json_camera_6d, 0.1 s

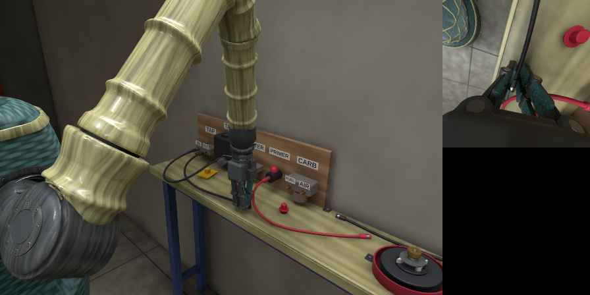R 67 174 1023, 1 93 36, 70 -27 66, 12. Camera 565, -2 -93 -36
{"arm": {"position": [0.067, 0.174, 1.023], "rotation": [-0.716, -0.243, 0.654, 0.698, -0.269, 0.664], "gripper": 0.012}}

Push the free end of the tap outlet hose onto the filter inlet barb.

{"arm": {"position": [0.064, 0.147, 1.015], "rotation": [-0.782, -0.215, 0.585, 0.623, -0.292, 0.726], "gripper": 0.000}}
